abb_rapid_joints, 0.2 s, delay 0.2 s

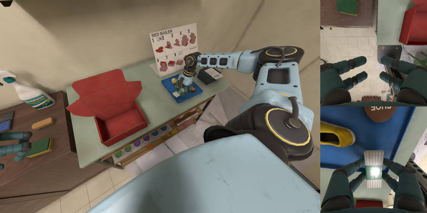R joints 95 74 -117 90 -77 66 3, 452 -383 51, -2 16 -99, -99 -12 0, 33, tips 19 -24 130, 19 25 131, -19 25 131, -19 -24 131. L joints 136 73 -120 128 -72 95 -39, 367 303 245, 0 0 -100, -1 -100 0, 25, tips 19 20 110, 19 -20 109, -19 -20 109, -19 20 109. Torso joints 702. Base. Head -32 56. Camera 119 0 579, 47 -31 -82, -53 -85 3
T_ROB_R: MoveAbsJ [94.6,74.1,-116.9,89.6,-76.7,65.8,3.2], vmax, fine, tool0;
T_ROB_R: g_MoveTo 32.7;
T_ROB_R: Set_thumb [18.6,-23.7,130.5];
T_ROB_R: Set_index [18.6,25.3,131.2];
T_ROB_R: Set_middle [-18.6,25.1,131.0];
T_ROB_R: Set_ring [-18.6,-23.9,131.2];
T_ROB_L: MoveAbsJ [136.5,72.8,-120.3,127.6,-72.2,95.1,-38.6], vmax, fine, tool0;
T_ROB_L: g_MoveTo 24.6;
T_ROB_L: Set_thumb [18.6,20.4,109.6];
T_ROB_L: Set_index [18.6,-20.4,108.6];
T_ROB_L: Set_middle [-18.6,-20.3,108.9];
T_ROB_L: Set_ring [-18.6,20.2,108.7];
Set_torso [701.6];
Set_base [0.0,0.0,0.0];
Set_head [-31.7,56.1];

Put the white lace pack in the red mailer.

T_ROB_R: MoveAbsJ [96.8,75.5,-115.6,90.8,-77.0,69.3,3.8], vmax, fine, tool0;
T_ROB_R: g_MoveTo 18.2;
T_ROB_R: Set_thumb [18.6,-6.0,124.3];
T_ROB_R: Set_index [18.6,-4.6,118.7];
T_ROB_R: Set_middle [-18.6,-3.8,119.1];
T_ROB_R: Set_ring [-18.6,4.1,119.2];
T_ROB_L: MoveAbsJ [136.4,72.8,-120.3,127.6,-72.2,95.0,-38.5], vmax, fine, tool0;
T_ROB_L: Set_index [18.6,-20.5,108.5];
T_ROB_L: Set_ring [-18.6,20.3,108.6];
